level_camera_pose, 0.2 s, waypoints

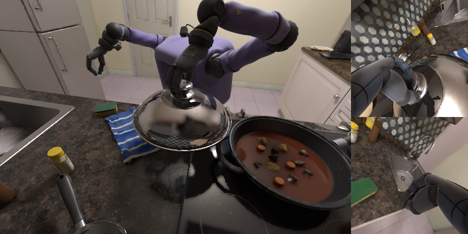R -370 297 734, -12 99 -6, -84 -13 -52, 3, tips 17 31 105, 26 49 107, 7 49 107. L 21 213 418, 1 100 1, 59 -1 80, 42, tips 17 -11 105, 26 -68 106, 7 -68 106. Camera 430, 1 61 79, 100 -1 0
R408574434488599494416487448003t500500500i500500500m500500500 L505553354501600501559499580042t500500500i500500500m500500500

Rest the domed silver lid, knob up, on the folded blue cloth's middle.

R408574433 L482555362500600501567499574027t500468492i500524492m500514497
